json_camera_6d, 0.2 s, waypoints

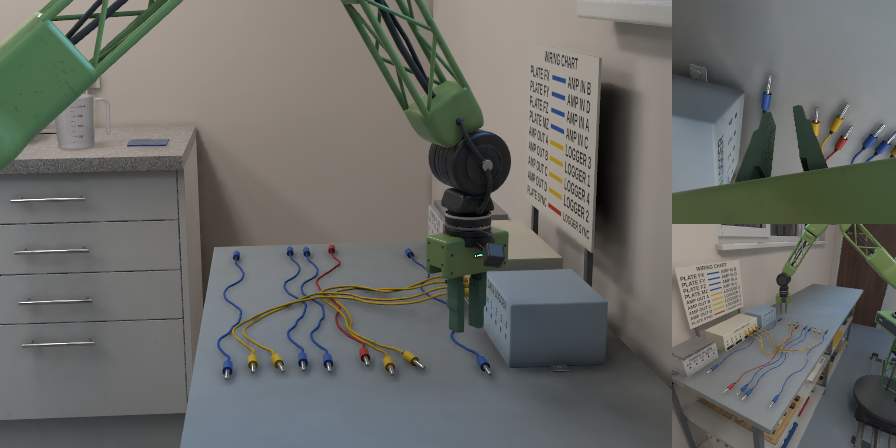R 182 149 1496, 1 98 22, -84 13 -53, 24. Base. Camera 538, -1 -98 -22
{"arm": {"position": [0.182, 0.149, 1.496], "rotation": [0.548, 0.178, -0.818, -0.837, 0.129, -0.532], "gripper": 0.024}, "base": [0.000, 0.000, 0.000]}

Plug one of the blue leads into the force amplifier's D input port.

{"arm": {"position": [0.184, 0.157, 1.503], "rotation": [0.362, 0.201, -0.910, -0.932, 0.089, -0.351], "gripper": 0.064}, "base": [0.000, 0.000, 0.000]}
